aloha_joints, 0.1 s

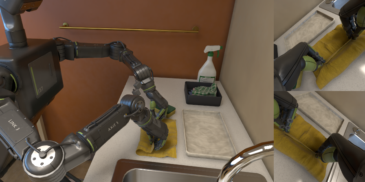R joints 66 32 -67 93 54 -72 50, 555 -77 940, -13 16 -98, 98 19 -10, 0, tips 13 40 125, 17 51 125, 4 50 126, -13 47 121, -28 49 109. L joints 83 33 -91 93 64 -59 58, 553 64 941, -13 -15 -98, -97 22 10, 0, tips 14 -44 124, 26 -46 124, 4 -51 126, -13 -47 122, -28 -49 109. Torso joints 441. Base. Camera 568 -702 1483, -12 88 -46, 99 13 0
[1.447, 0.574, -1.583, 1.619, 1.116, -1.024, 1.006, 0.00, 0.014, -0.044, 0.124, 0.026, -0.046, 0.124, 0.004, -0.051, 0.126, -0.013, -0.047, 0.122, -0.028, -0.049, 0.109, 1.158, 0.554, -1.171, 1.628, 0.944, -1.255, 0.865, 0.00, 0.013, 0.040, 0.125, 0.017, 0.051, 0.125, 0.004, 0.050, 0.126, -0.013, 0.047, 0.121, -0.028, 0.049, 0.109, 0.441, 0.000, 0.000, 0.000]

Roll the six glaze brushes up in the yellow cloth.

[1.447, 0.574, -1.584, 1.619, 1.116, -1.024, 1.006, 0.00, 0.018, -0.066, 0.114, 0.020, -0.036, 0.120, 0.005, -0.043, 0.122, -0.013, -0.047, 0.122, -0.028, -0.049, 0.109, 1.158, 0.554, -1.171, 1.628, 0.945, -1.255, 0.865, 0.00, 0.018, 0.066, 0.114, 0.019, 0.036, 0.120, 0.004, 0.043, 0.122, -0.013, 0.047, 0.121, -0.028, 0.050, 0.109, 0.441, 0.000, 0.000, 0.000]
